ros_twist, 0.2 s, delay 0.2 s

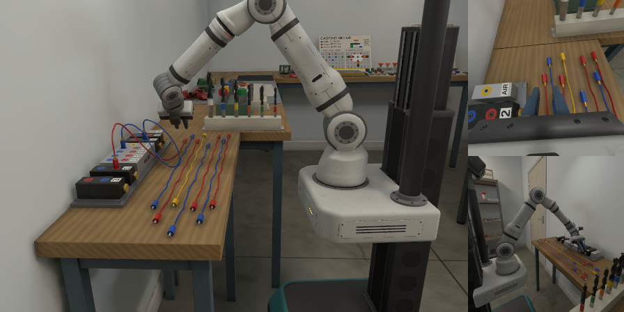R 557 -261 85, -7 -71 -71, -100 9 0, 23. Base. Camera 397 1028 411, -2 -94 -33, -100 3 -2

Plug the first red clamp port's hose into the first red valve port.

twist: {linear: {x: 0.001, y: -0.001, z: -0.005}, angular: {x: 0.00, y: 0.00, z: 0.00}}
gripper: {position: 0.023}
cmd_vel: {linear: {x: 0.000, y: 0.000}, angular: {z: 0.00}}
